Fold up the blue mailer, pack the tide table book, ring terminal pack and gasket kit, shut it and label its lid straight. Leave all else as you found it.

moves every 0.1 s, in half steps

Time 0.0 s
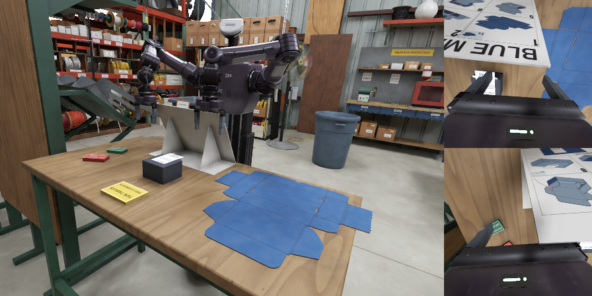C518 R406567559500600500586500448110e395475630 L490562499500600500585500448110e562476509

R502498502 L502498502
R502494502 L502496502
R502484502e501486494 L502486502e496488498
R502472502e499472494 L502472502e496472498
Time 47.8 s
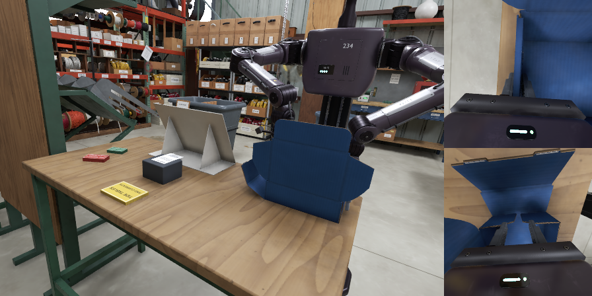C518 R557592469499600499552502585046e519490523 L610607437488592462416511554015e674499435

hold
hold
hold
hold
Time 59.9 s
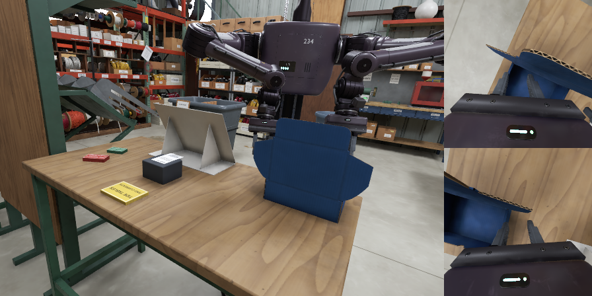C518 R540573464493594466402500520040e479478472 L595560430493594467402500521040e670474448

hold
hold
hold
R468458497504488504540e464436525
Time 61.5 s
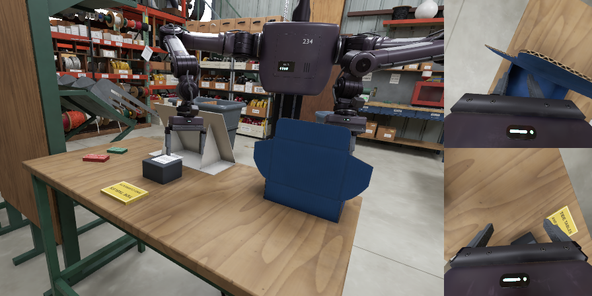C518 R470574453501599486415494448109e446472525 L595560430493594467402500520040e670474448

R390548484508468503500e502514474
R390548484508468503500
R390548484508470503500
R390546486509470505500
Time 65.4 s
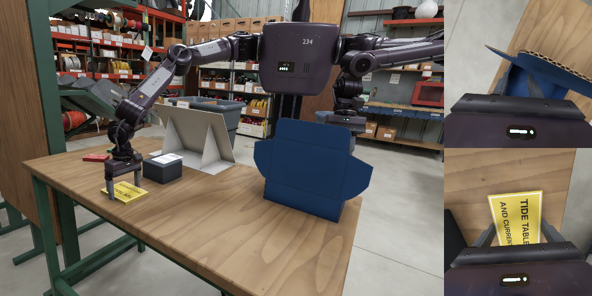C518 R422609445500600500447500415094e460493494 L595560430493594467402500520040e670474448

hold
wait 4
R502494504
hold
hold
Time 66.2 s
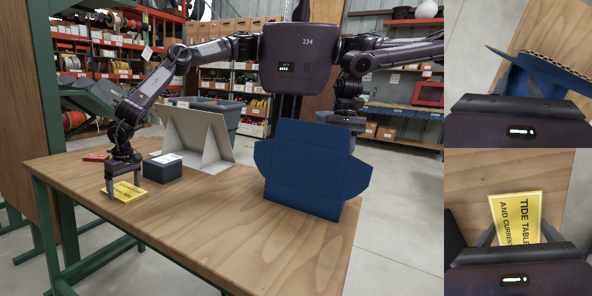C518 R422609445500600500447500415094e460493494 L595560430493594467402500520040e670474448

hold
R504456502500502500500 L536492499505466510500
R504412504500508500500 L568488496508432517500
R505384506500524500500 L582486498510422521500
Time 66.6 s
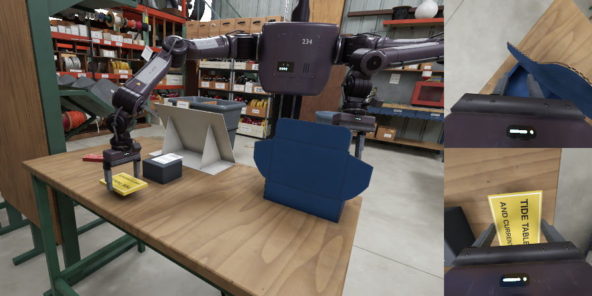C518 R422598445500600500443500418094e456486498 L604559429496595469401492488040e677474453

R515386511500540500500 L582486498510422521500
R546408524500554500500 L578484497510422521500e553492555
R578438539502562500500 L576486495510422521500
R597468547502562500500 L576486493510420521500
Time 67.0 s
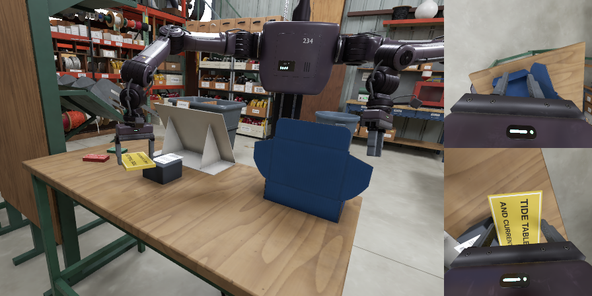C518 R434580451500600500414499448094e448474513 L621555428497597474428480433040e690473466

R607488550500556500500 L578486495512420519500
R611496550500554498500 L578484495510422519500
R611498552500554498500 L572486495510428519500
R611500552500552500500 L544492498507456511500
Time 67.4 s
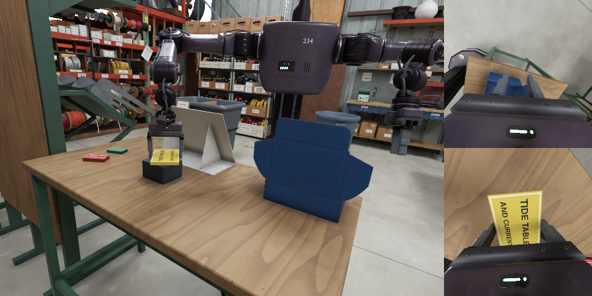C518 R454579460500600500402500482094e446475526 L635553427496598479473479406040e699474481

R611500552500552500500 L514498501
R609500550500554498500 L500500500500498500500
R607500550500554498500e499500494
R607498552500554500500
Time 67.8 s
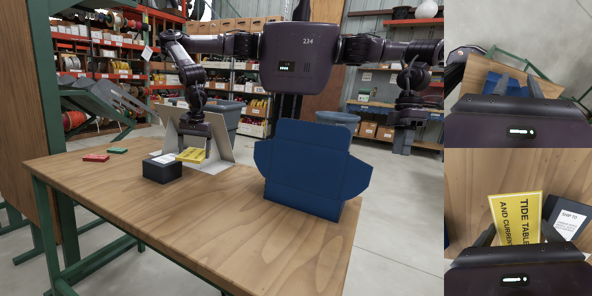C518 R479580472500600500403500522094e445476528 L637553426496598480480480404040e699474482

R609498552500554500500
R611498552500552498500
R609498552500552498500
R609500552500554500500
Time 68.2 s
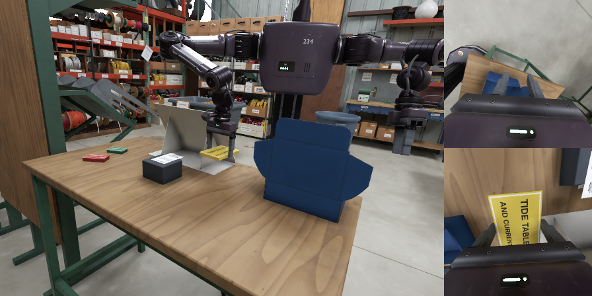C518 R503579483500600499419500559094e447479520 L637552427496598480480480404040e699474482

R609500546500556500500e532522395
R611500530502556500500
R616502511502558500500
R615504483500560498500e600526366
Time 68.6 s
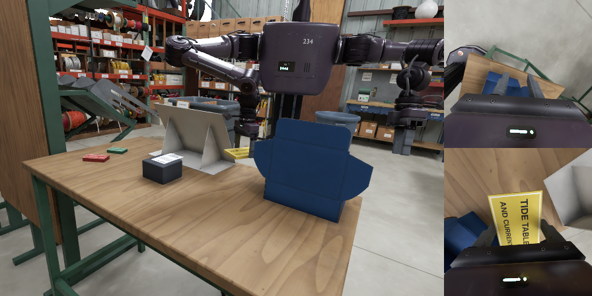C518 R530580489500600501456499590094e459486493 L637553426496598480480480404040e699474482

R609506458500558498500e611496377
R601506442500556500500e609492399
R597506437500554500500e605490422
R596506433498554498500e601492440
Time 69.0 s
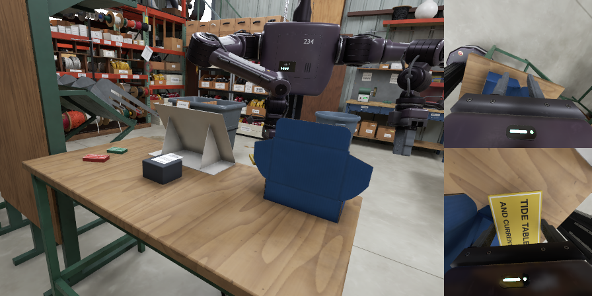C518 R553582476499600501496499600094e483485471 L637553426496598480480480404040e699474482

R594506431498554498500e594504457
R594506433500554498500e597500465
R594506433500552500500e598498471
R588504436498548500500e591510482
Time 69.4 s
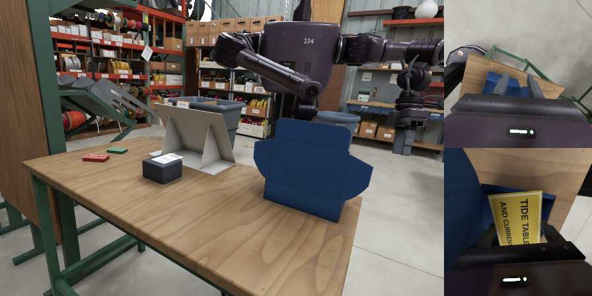C518 R574584461499600501536499593094e505485462 L637553426496598480480480404040e699474482

R577504447498544498500e575518491
R549502465498530498500
R523500484498514498500
R506498495
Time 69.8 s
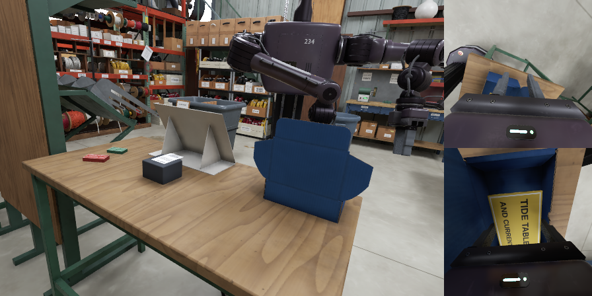C518 R584585454500600500553500585094e516488461 L637553426496598480480480404040e699474482

hold
R498498502500500500500
hold
hold
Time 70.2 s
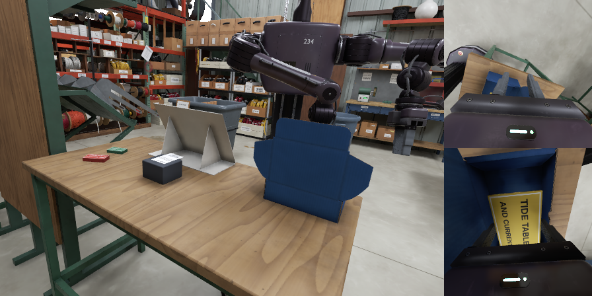C518 R584585454500600500553500585094e516488461 L637553426496598480480480404040e699474482

hold
R496500502
R494500503 L498496502
R494500503
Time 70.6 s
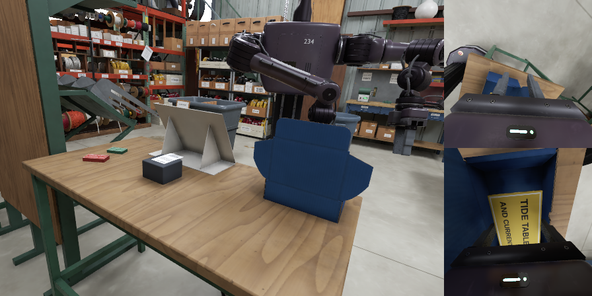C518 R584585454500600500553500585094e516488461 L637552426496598480480480404040e699474482

hold
hold
R497534506
R495572511500498500500
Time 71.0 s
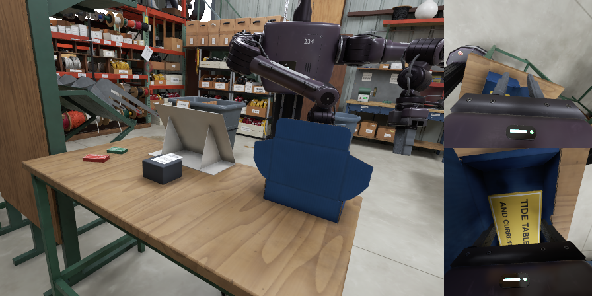C518 R583591454500600501553500585094e516490462 L637552426496598480480480404040e699474482

R495588511
R497584506e523542512
R498564504
R500542502498500500510
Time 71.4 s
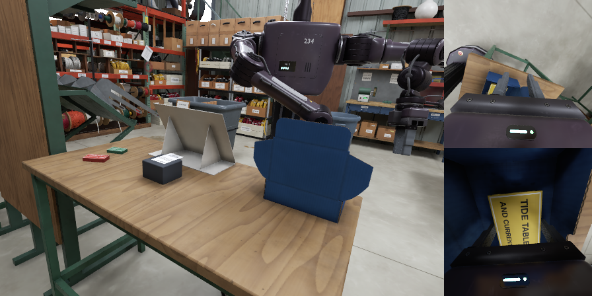C518 R583607455500600500552500585094e520499464 L637552426496598480480480404040e699474482

R498520502
R498504502
hold
hold
hold
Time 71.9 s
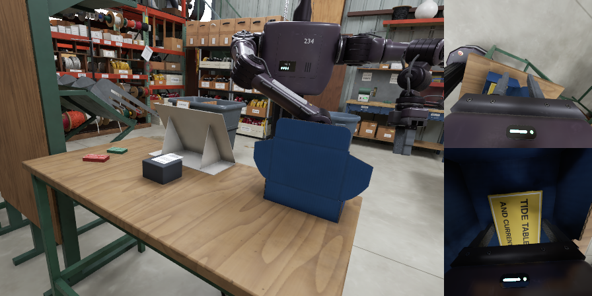C518 R583609455499600500552500585104e521500465 L637552426496598480480480404040e699474482

R498488502 L498486504
R498476502 L498472504
R498470502 L498466504
R496472502 L498466502
